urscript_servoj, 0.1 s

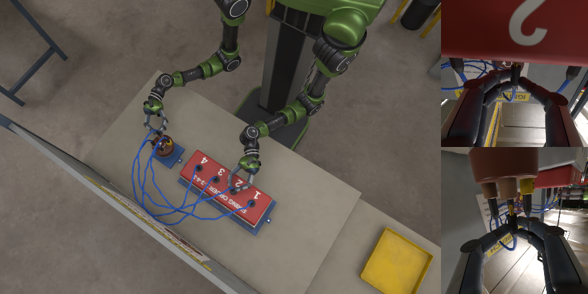R joints 26 -1 109 -115 39 31, 614 -258 1018, 66 75 -1, -75 66 1, 8, tips 0 -15 144, 12 11 146, -12 10 146. L joints -22 -3 110 -83 -63 -19, 636 159 1020, 100 0 2, 0 100 2, 8, tips 0 13 144, 12 -12 146, -12 -11 147. Torso joints 586. Base. Camera 839 330 2313, -23 -23 -95, -57 82 -6
servoj([0.4451, -0.0201, 1.9039, -2.0140, 0.6725, 0.5397]) # right
rq_move(238) # right
set_thumb([0.000, -0.015, 0.144]) # right
set_index([0.012, 0.011, 0.146]) # right
set_middle([-0.012, 0.010, 0.146]) # right
servoj([-0.3810, -0.0525, 1.9211, -1.4446, -1.0942, -0.3277]) # left
rq_move(239) # left
set_thumb([0.000, 0.013, 0.144]) # left
set_index([0.012, -0.012, 0.146]) # left
set_middle([-0.012, -0.011, 0.147]) # left
set_torso([0.586])
set_base([0.000, 0.000, 0.0000])

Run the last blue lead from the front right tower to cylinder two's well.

servoj([0.4454, -0.0243, 1.8848, -1.9825, 0.6593, 0.5041]) # right
rq_move(255) # right
set_thumb([0.000, 0.013, 0.129]) # right
set_index([0.012, -0.015, 0.132]) # right
set_middle([-0.012, -0.017, 0.130]) # right
servoj([-0.3794, -0.0560, 1.9044, -1.4549, -1.0903, -0.3047]) # left
rq_move(255) # left
set_thumb([0.000, -0.015, 0.127]) # left
set_index([0.012, 0.012, 0.134]) # left
set_middle([-0.012, 0.016, 0.132]) # left
